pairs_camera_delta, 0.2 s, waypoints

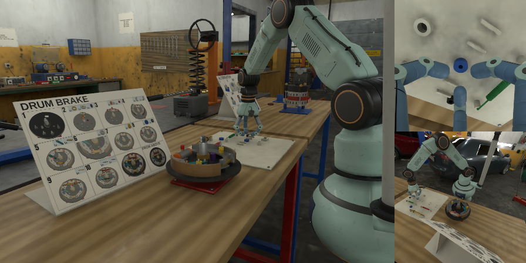R 220 16 1231, 1 97 25, -86 -12 49, 30, tips 0 -23 133, 20 11 133, -20 11 132. Base. Camera 355, -1 -97 -25

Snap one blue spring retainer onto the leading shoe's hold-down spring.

position x=+0 y=+4 z=+1 rotation rx=+0.1 ry=+0.0 rz=+0.0 grip=+1 thumb thumb_x=+0 thumb_y=+0 thumb_z=+0 index index_x=+0 index_y=+0 index_z=+0 middle middle_x=+0 middle_y=+0 middle_z=+0 | base forward=+0 left=+0 turn_left=+0.0
